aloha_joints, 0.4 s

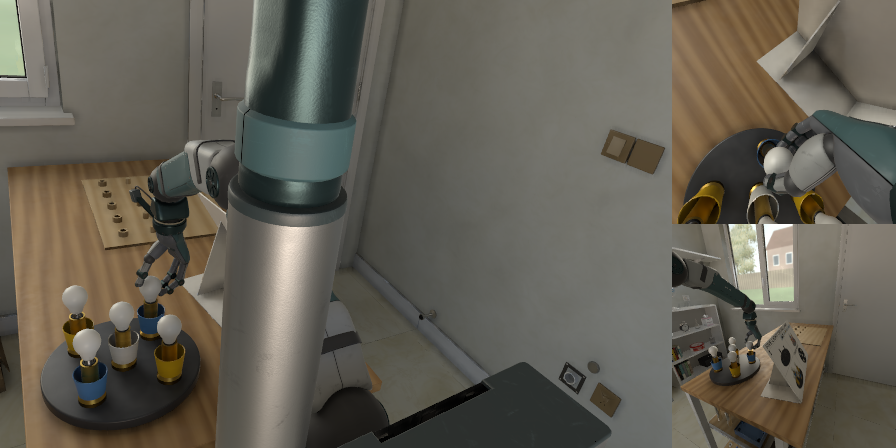R joints 0 49 71 60 80, 677 36 155, -10 59 -80, 14 -79 -60, 38, tips 15 19 124, 21 72 125, 4 72 125. Torso joints 614. Base. Camera -235 280 796, 71 -55 -44, -55 -82 14
[0.000, 0.852, 1.235, 1.050, 1.394, 0.39, 0.015, 0.019, 0.124, 0.021, 0.072, 0.125, 0.004, 0.072, 0.125, 0.614, 0.000, 0.000, 0.000]

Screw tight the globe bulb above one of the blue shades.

[-0.035, 0.773, 1.385, 0.982, 2.320, 0.23, 0.016, 0.041, 0.120, 0.020, 0.058, 0.122, 0.004, 0.066, 0.124, 0.614, 0.000, 0.000, 0.000]
